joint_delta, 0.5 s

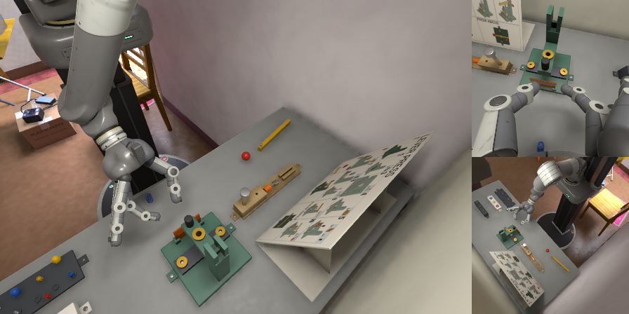R joints -19 61 -30 142 1 -85 135, 519 -38 139, 71 14 -69, 22 -97 3, 40, tips 0 -33 176, 30 125 157, 0 31 178, -30 123 158. Torso joints 912. Camera 860 -82 667, -51 39 -76, 61 79 0

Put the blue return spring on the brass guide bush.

R675640480527436199408499t500500500i500500500m500500500r500503497
